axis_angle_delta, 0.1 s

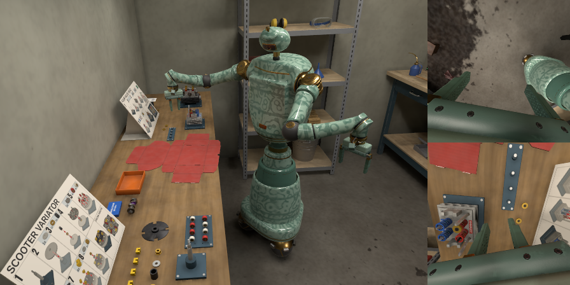R 452 -496 142, 1 2 -100, 96 -30 0, 38. L 154 573 83, 0 0 -100, 0 -100 0, 110. Base. Camera 1354 1134 832, -53 -72 -46, -79 61 -4

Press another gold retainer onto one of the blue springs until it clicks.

right position: 3.7 -1.8 -4.2; rotation: -0.13 -0.10 0.99 6.6
left position: 0.0 0.0 0.0
base: 0.0 0.0 0.0
